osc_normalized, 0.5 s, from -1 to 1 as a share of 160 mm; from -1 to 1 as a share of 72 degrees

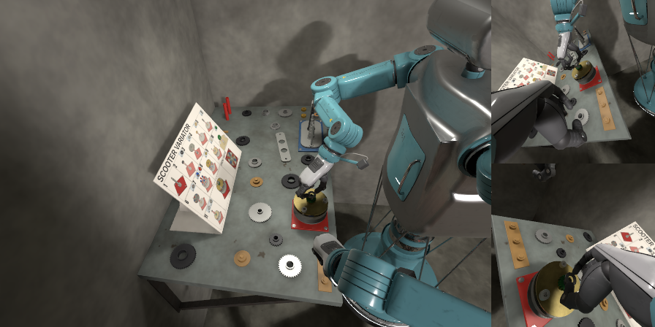R 401 98 111, 0 0 -100, 85 53 0, 11, tips 17 28 107, 18 64 108, 6 44 63. L 373 350 163, 0 0 -100, -42 91 0, 14, tips 17 -27 106, 17 -68 108, 6 -44 74. Base. Camera 446 622 757, 20 -70 -69, -98 -16 -12

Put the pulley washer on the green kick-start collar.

[0.003, -0.003, -0.053, 0.029, 0.009, 0.000, 1.00, 0.000, 0.000, 0.000, 0.000, 0.000, 0.000, 0.000, 0.000, 0.000, 0.000, 0.000, 0.000, 0.000, 0.000, 0.000, 0.69, 0.000, 0.000, 0.000, 0.000, 0.000, 0.000, 0.000, 0.000, 0.000, 0.000, 0.000, 0.000]
